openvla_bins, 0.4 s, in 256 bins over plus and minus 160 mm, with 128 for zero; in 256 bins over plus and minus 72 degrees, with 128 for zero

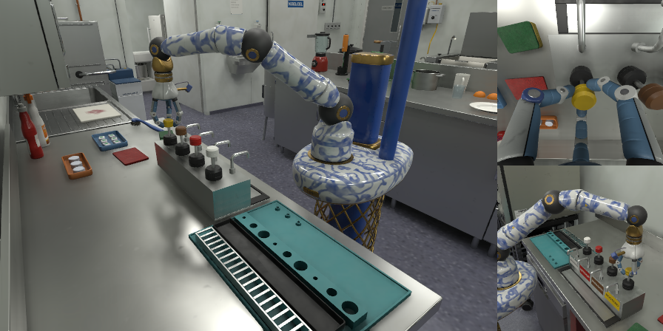R -290 -154 1128, -1 91 42, 8 42 -90, 26, tips 0 -16 142, 23 6 145, -18 14 145. Base. Camera 1429, -1 -90 -43

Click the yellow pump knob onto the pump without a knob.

127 119 126 128 128 128 67 128 125 132 132 129 134 125 130 134 128 128 128
